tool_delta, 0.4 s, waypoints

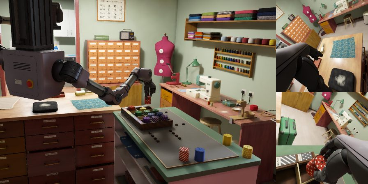R 90 502 1878, 0 100 -1, 37 0 93, 37, tips 15 20 124, 23 72 125, 5 71 125, -12 43 56, -28 40 51. L -765 167 1978, 0 100 0, -43 0 -91, 96, tips 15 12 123, 26 -105 124, 5 -106 125, -16 -106 122, -40 -102 103. Base. Camera 1545, 1 24 97, 100 -3 0

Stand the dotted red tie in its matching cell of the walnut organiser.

R501502539499501500485t500513498i499493499m500494499r500499500l500499501 L500500500t500500500 B500500500
